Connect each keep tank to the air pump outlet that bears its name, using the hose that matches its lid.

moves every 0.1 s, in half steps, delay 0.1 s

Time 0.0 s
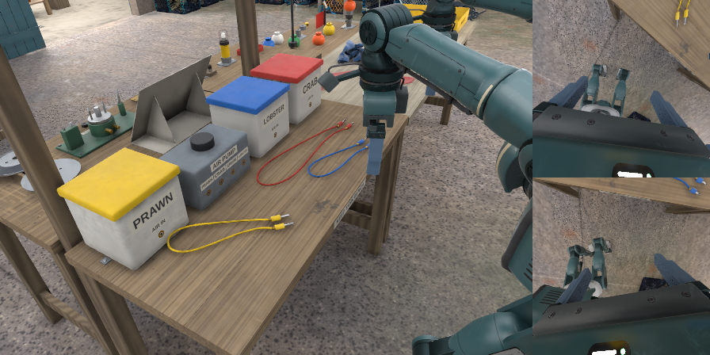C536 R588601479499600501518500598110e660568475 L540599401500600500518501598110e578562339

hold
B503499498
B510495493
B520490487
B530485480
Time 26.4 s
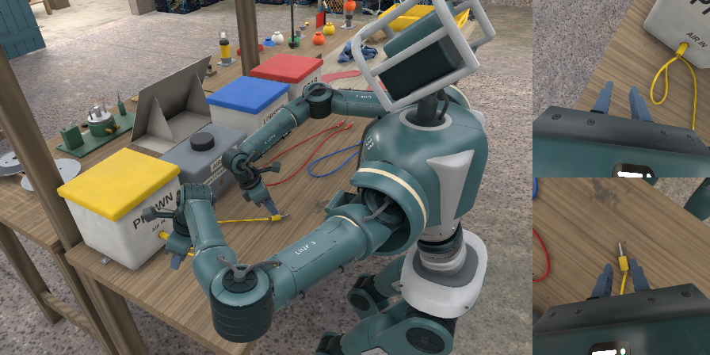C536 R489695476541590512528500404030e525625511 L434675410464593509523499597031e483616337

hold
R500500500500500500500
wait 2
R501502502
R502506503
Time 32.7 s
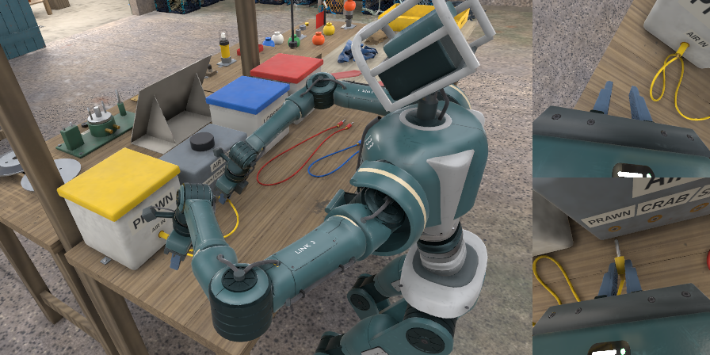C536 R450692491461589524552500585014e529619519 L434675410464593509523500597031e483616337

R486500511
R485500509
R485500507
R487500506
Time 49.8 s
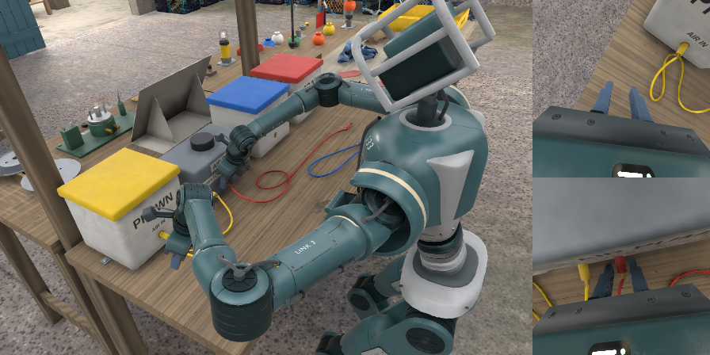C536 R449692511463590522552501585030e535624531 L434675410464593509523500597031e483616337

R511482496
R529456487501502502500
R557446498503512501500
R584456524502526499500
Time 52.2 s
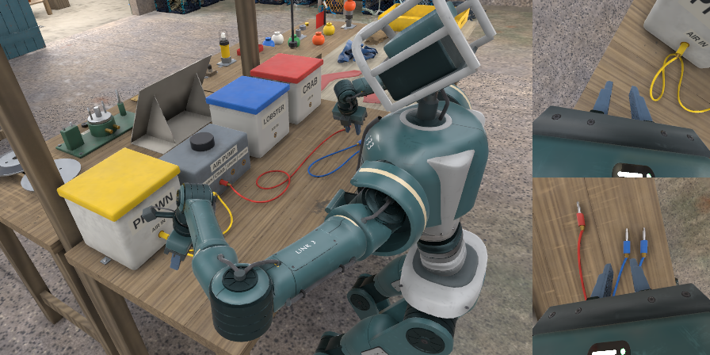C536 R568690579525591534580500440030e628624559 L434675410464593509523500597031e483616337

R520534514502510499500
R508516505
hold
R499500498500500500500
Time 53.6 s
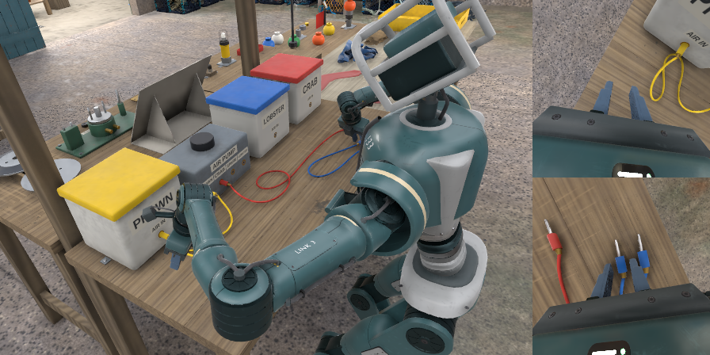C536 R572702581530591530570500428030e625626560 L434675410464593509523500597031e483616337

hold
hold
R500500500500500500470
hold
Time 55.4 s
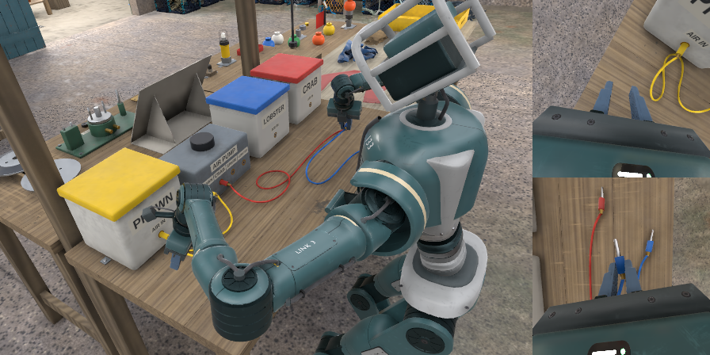C536 R551676568510590541597500477014e619620562 L434675410464593509523500597031e483616337

R395484435498434501500
R395500430498436501500
R394508428500438500500
R392508430498440501500e411480500
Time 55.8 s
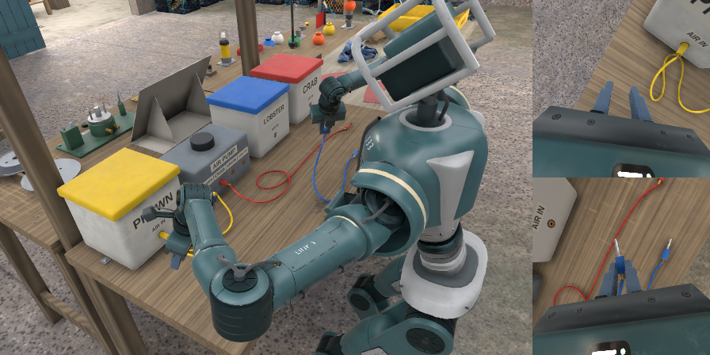C536 R529675554490590542597499524014e601615564 L434675410464593509523500597031e483616337

R392512430498442501500e410484494
R395514430498446501500e408490487
R395520430498450501500
R396522432498456501500
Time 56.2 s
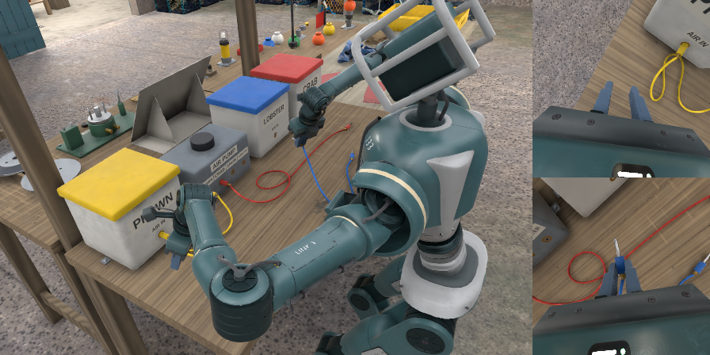C536 R507677539475591534580499560014e581613562 L434675410464593509523500597031e483616337

R395528435498460501500
R398536443499464503500
R404546464499470503500
R414550489498474501500
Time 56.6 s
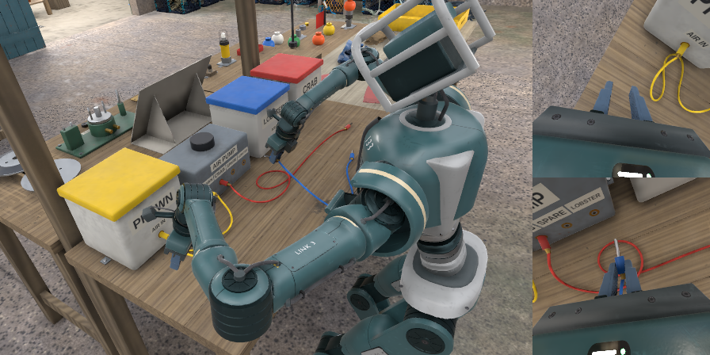C536 R485685527467591526561500579014e562617555 L434675410464593509523500597031e483616337

R437544508500482500500
R459534518501488502500
R482518516
R493506509
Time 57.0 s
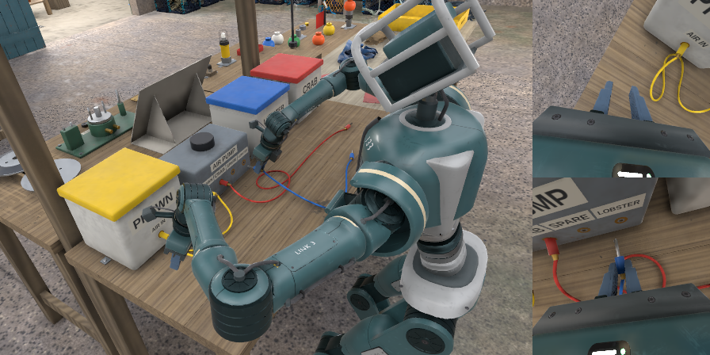C536 R475692528464591522552500585014e557622553 L434675410464593509523500597031e483616337

hold
R501500502
hold
hold
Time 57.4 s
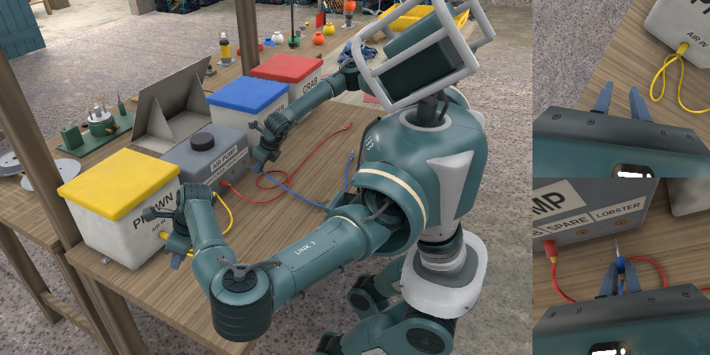C536 R475692529464591522553500585014e557622553 L434675410464593509523500597031e483616337

hold
R498500508
R499500517
R499500522
R498500520500498500500
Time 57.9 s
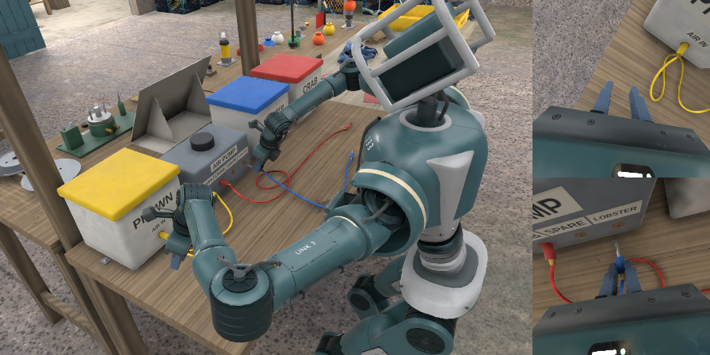C536 R475692531464591522553500585014e558622553 L434675410464593509523500597031e483616337

R493500516
R489500513
R486500511
R486500508
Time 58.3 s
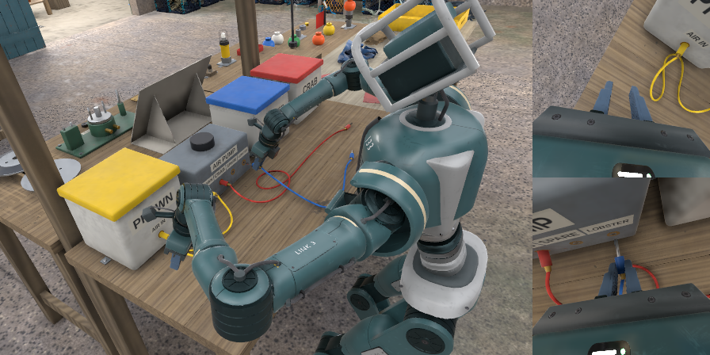C536 R474692535464591522552500585014e558622553 L434675410464593509523500597031e483616337

R485500507
R486500508e492498495
R491502508e492494495
hold
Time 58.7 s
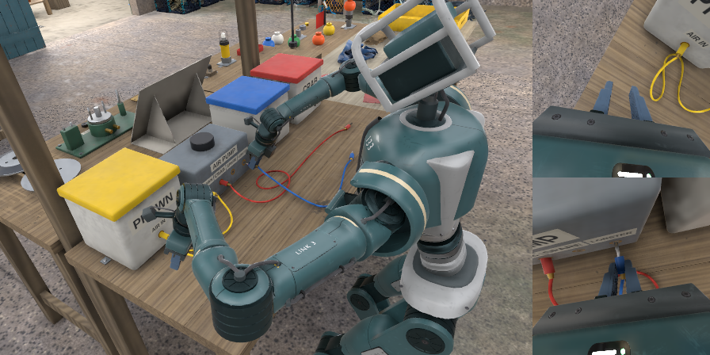C536 R471692536464591522552500586014e557622552 L434675410464593509523500597031e483616337

hold
hold
R491500508
R480500514
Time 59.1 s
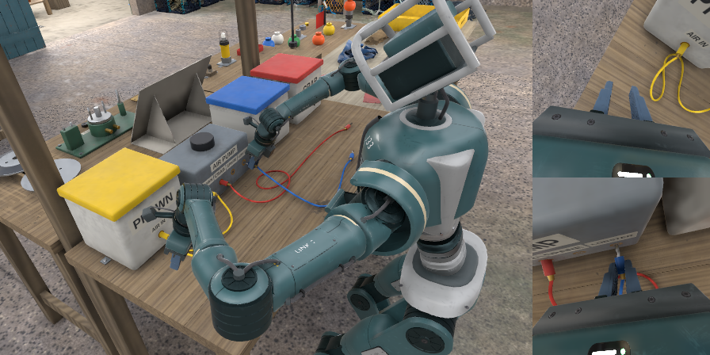C536 R470692536464591522552500586014e556622552 L434675410464593509523500597031e483616337

R473500521
R470498523
R469498526
R464498529
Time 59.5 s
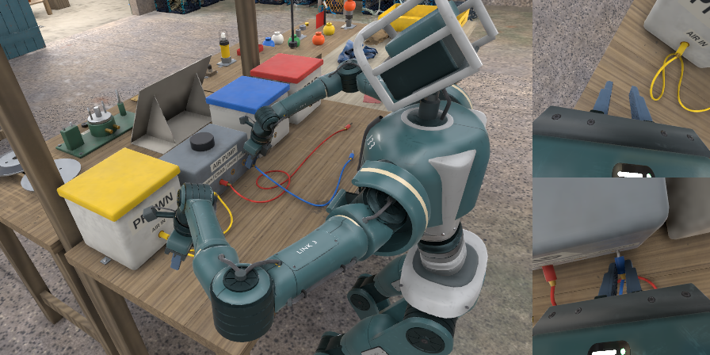C536 R468692538466592520552500586014e554622550 L434675410463593509523500597031e483616337

R464498529
R465498528
R471498525
hold
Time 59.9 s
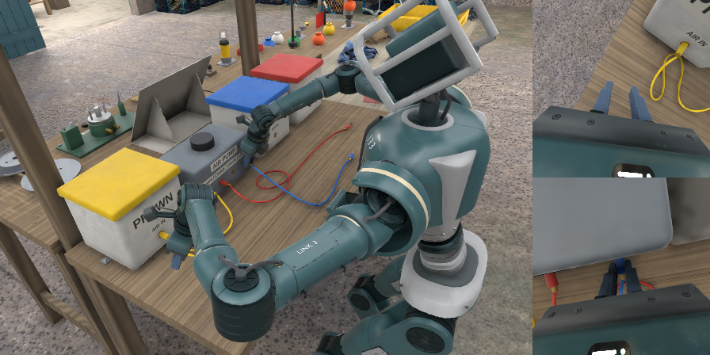C536 R466692539467592520552500586014e552623549 L434675410463593509523500597031e483616337

hold
R482498516
R491498508
R497498502
R500498500
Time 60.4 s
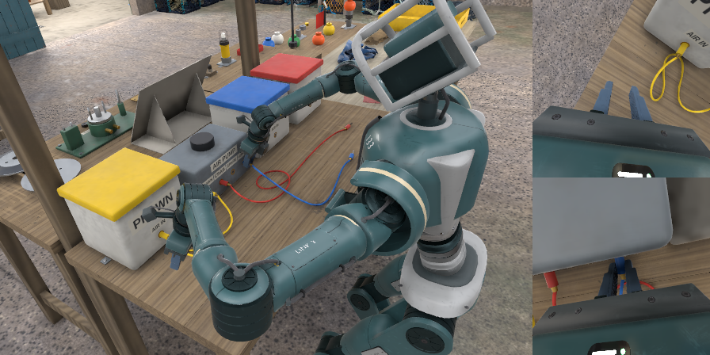C536 R466692539466592521552500585014e553623550 L434675410464593509523500597031e483616337

R502498499
hold
hold
R500498500500500500500
hold
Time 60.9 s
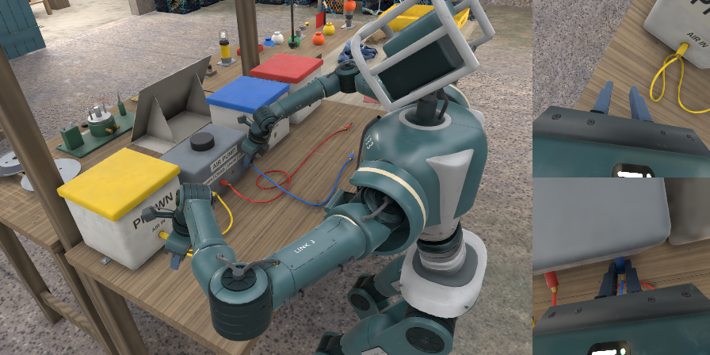C536 R466692539465591521552500585014e554623550 L434675410464593509523500597031e483616337

hold
hold
R500500500
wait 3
R500500500500500500516
hold
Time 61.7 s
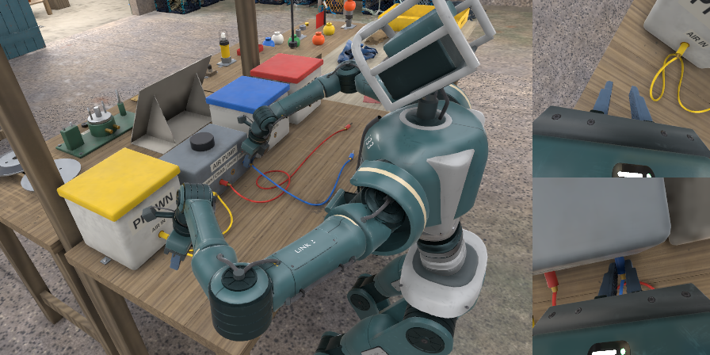C536 R466692539465591521552500585018e554623550 L434675410464593509523500597031e483616337

hold
hold
hold
R510484494501500502500
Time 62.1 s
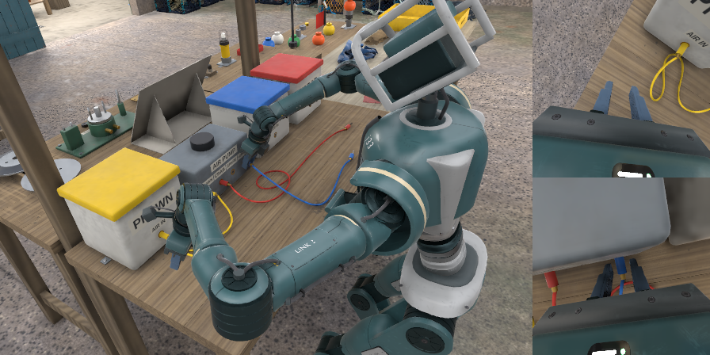C536 R466692539465591521552500585030e554623550 L434675410464593509523500597031e483616337

R526458485
R548440471501500502500
R570436458501500502500
R586442448
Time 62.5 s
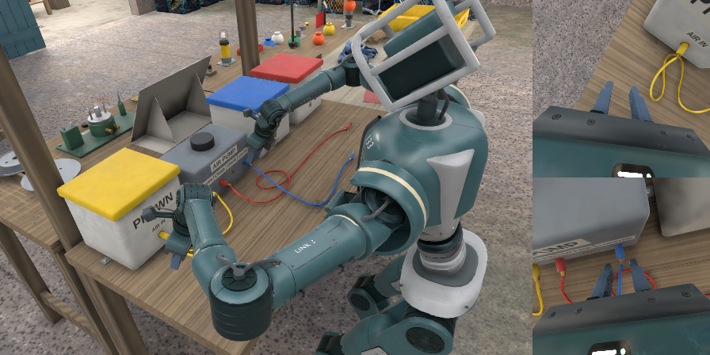C536 R475681533463590522552500586030e561616554 L434675410464593509523500597031e483616337

R589454446
R575468455
R557478466
R533488480
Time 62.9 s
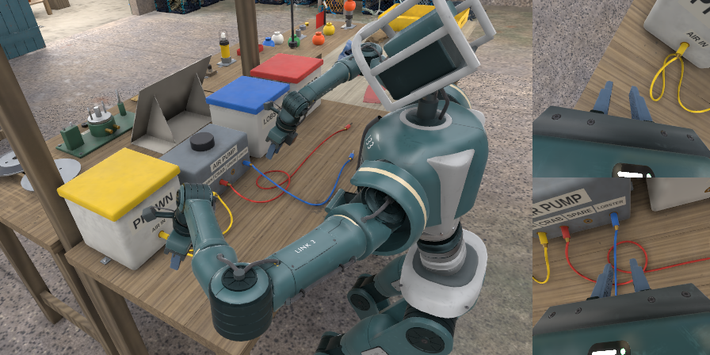C536 R491673523463590522552500586030e569611557 L434675410464593509523500597031e483616337

R514496492
R503500498500500500500
R500500500
hold
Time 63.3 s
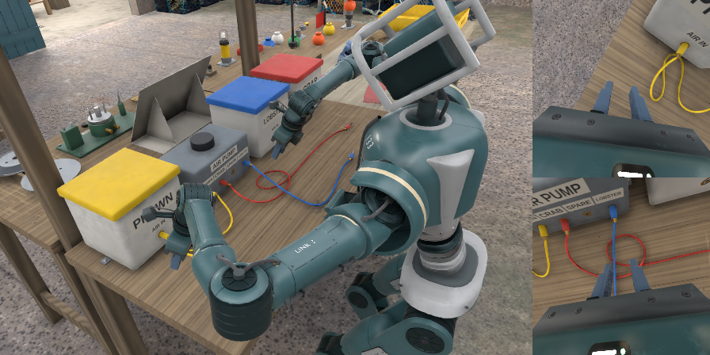C536 R493673522463590522552500585030e570611558 L434675410464593509523500597031e483616337

B500499500
B500495500
B500490500
B500485500
B500481501
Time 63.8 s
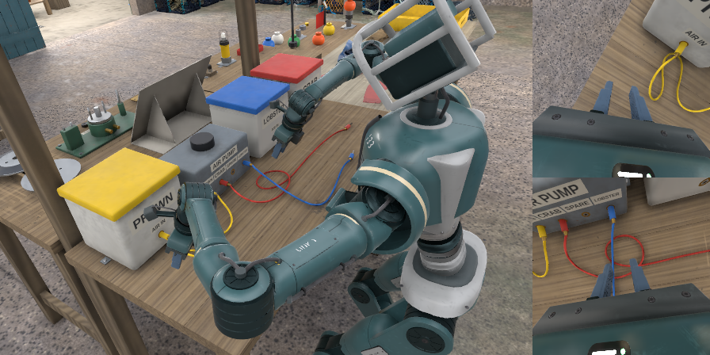C536 R494673525463590522552500586030e571611561 L435675413464593509523500597031e485616340

B500477501
B500473501
B501469500
B501466501
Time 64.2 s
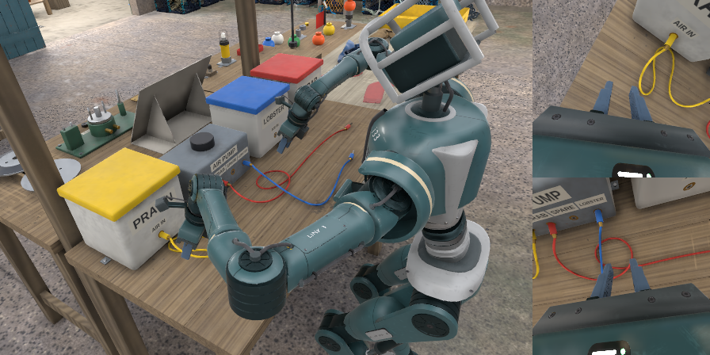C536 R499673533463590522552500586030e577611570 L440675421464593509523500597031e491616349

B500465501
B500463501
B500462501
B501462501
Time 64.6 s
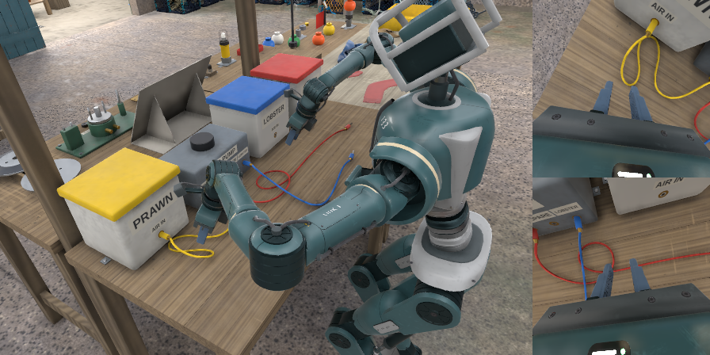C536 R507673546463590522551500586030e584611584 L448675434464593509523500597031e499616363

B500462501
B500463500
B500465500
B501468501
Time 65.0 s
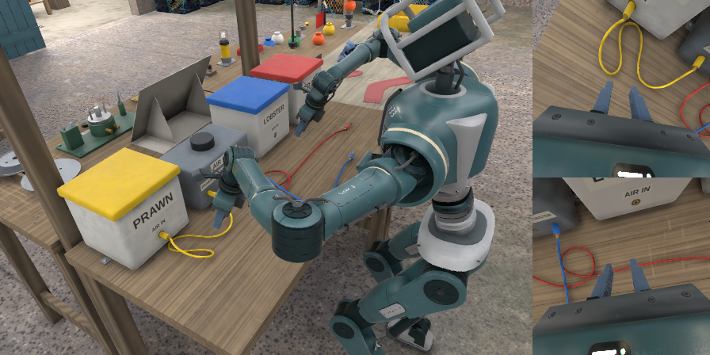C536 R515673560463590522551500586030e592611597 L457675448464593509522500597031e507616376

B501470501
B500473501
B500477500
B500482500
